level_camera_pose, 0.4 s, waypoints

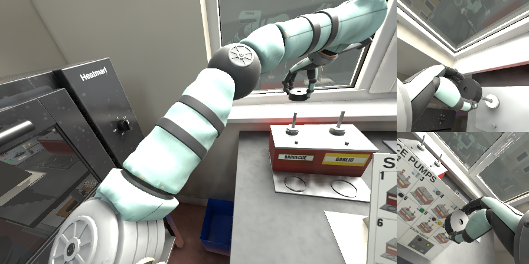R 566 201 32, -1 100 1, 33 0 94, 47, tips 12 9 105, 19 69 105, 5 69 106. L 286 213 479, 2 100 0, 43 -1 -90, 47, tips 13 -8 105, 20 -68 105, 5 -67 106. Base. Head 54 26. Camera 498, -9 54 84, 99 17 0
R642550258499600501533500594047t500500500i500500500m500500500 L571553370502600500543499410047t500500500i500500500m500500500 B500500500 E500500

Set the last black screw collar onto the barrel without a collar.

R642550258499600501533500594032t501520497i499489499m500490498 L571562369502600500543499410032t501479497i499510499m500509498
